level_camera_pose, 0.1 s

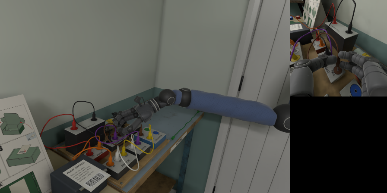R -89 417 743, -80 50 -32, -37 0 93, 4, tips 0 -15 158, 15 8 160, -15 13 160. Base. Camera 1304, 3 33 94, 100 -8 0
R478604436420550468463500593004t500500500i500500500m500500500 B500500500

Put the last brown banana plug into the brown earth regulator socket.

R477605436420550468463499593000t500505498i500495497m500495498
